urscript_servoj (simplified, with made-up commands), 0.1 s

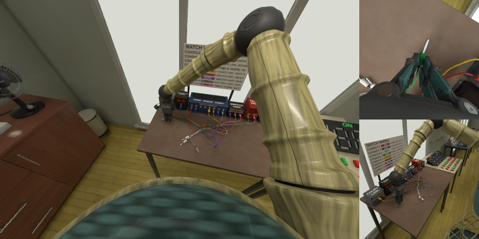R joints 117 -1 40 93 -54 -45 -22, 716 120 53, 0 0 -100, 100 -4 0, 12. Torso joints 630. Base. Camera 129 5 697, 67 4 -74, 6 -100 0
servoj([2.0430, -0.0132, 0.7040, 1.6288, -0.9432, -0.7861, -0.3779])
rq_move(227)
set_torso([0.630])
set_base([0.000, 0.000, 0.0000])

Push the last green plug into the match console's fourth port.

servoj([2.0985, 0.0320, 0.6829, 1.6616, -0.8884, -0.7972, -0.2472])
rq_move(254)
set_torso([0.631])
set_base([0.000, 0.000, 0.0001])
